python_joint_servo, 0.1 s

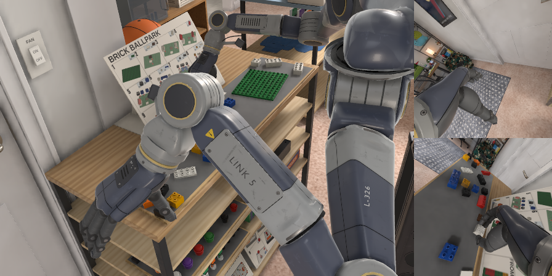R joints 61 57 -70 62 87 -78 -72, 520 -340 76, -1 0 -100, 45 89 0, 26, tips 16 29 123, 23 70 125, 7 70 124, -10 41 65, -21 39 59. L joints 85 71 -61 119 53 -102 49, 402 410 296, 0 0 -100, -82 -57 0, 96, tips 15 12 123, 21 -106 124, 4 -106 125, -13 -107 122, -28 -104 102. Torso joints 687. Base. Camera 144 747 755, 27 -75 -60, -96 -28 -9
right.servo_j([1.072, 0.998, -1.228, 1.082, 1.526, -1.354, -1.263])
right.gripper.move(0.026)
right.move_thumb(0.016, 0.029, 0.123)
right.move_index(0.023, 0.070, 0.125)
right.move_middle(0.007, 0.070, 0.124)
right.move_ring(-0.010, 0.041, 0.065)
right.move_little(-0.021, 0.039, 0.059)
left.servo_j([1.488, 1.239, -1.067, 2.079, 0.919, -1.778, 0.849])
left.gripper.move(0.096)
left.move_thumb(0.015, 0.012, 0.123)
left.move_index(0.021, -0.106, 0.124)
left.move_middle(0.004, -0.106, 0.125)
left.move_ring(-0.013, -0.107, 0.122)
left.move_little(-0.028, -0.104, 0.102)
torso.move(0.687)
base.move(0.000, 0.000, 0.000)

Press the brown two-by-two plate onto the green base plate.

right.servo_j([0.998, 1.005, -1.234, 1.020, 1.524, -1.277, -1.230])
right.gripper.move(0.039)
right.move_thumb(0.015, 0.019, 0.124)
right.move_index(0.024, 0.074, 0.126)
right.move_middle(0.007, 0.074, 0.125)
right.move_ring(-0.010, 0.040, 0.066)
left.servo_j([1.492, 1.237, -1.067, 2.082, 0.919, -1.779, 0.849])
